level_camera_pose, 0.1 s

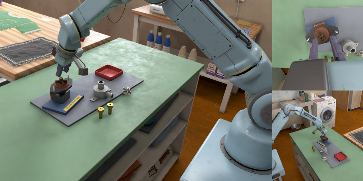R -229 445 817, -33 93 16, 42 0 91, 30. Base. Camera 586, 4 52 85, 100 -9 0
R443611454467593516542500591030 B500500500

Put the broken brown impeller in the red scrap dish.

R443612454467593515542500591030
